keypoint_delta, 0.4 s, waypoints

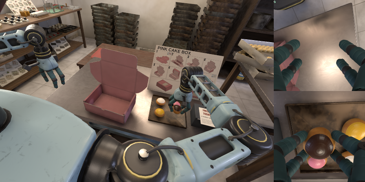R 257 519 472, -1 100 0, -97 -1 23, 36, tips 19 -26 131, 19 26 131, -19 26 131, -19 -26 131. L -380 427 531, 0 100 0, -83 0 56, 62, tips 18 39 131, 19 -39 131, -19 -39 131, -19 39 131. Base. Camera 1447, 5 66 75, 100 -8 0

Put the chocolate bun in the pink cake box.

R472465497496500502504500500t500500500i500499500r500501500 L500500500497500503504500498t500500499i500499499m500500500r500500500 B500500500
